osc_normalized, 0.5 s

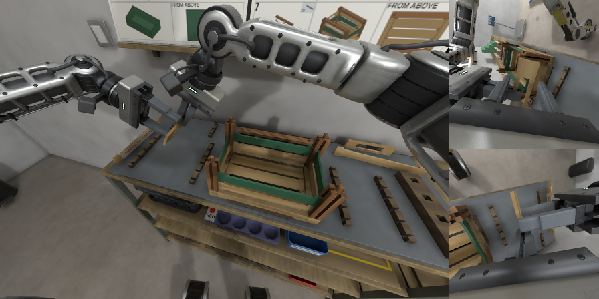R 438 138 212, 11 49 -86, 18 84 51, 5. L 412 160 208, -18 -85 -50, 11 49 -87, 56. Base. Camera 121 7 425, 71 6 -70, 8 -100 0

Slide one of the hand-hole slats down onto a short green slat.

[0.000, 0.000, 0.000, 0.000, 0.000, 0.000, 1.00, 0.025, 0.108, 0.057, 0.001, 0.000, 0.029, -0.02, 0.000, 0.000, 0.000]
